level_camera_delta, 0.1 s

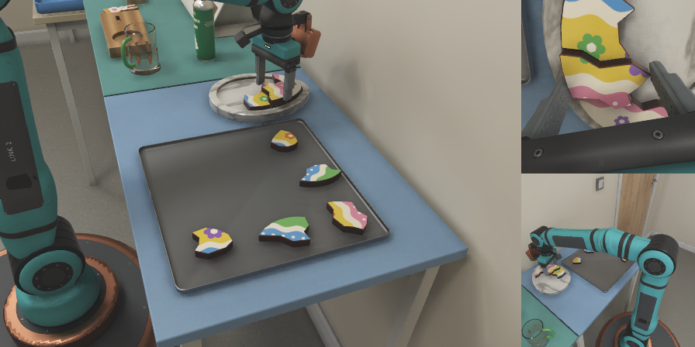R 45 541 978, 0 100 0, -66 0 75, 83. Camera 589, 2 64 77, 100 -3 0

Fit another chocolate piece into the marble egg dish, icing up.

R500506500500500500498
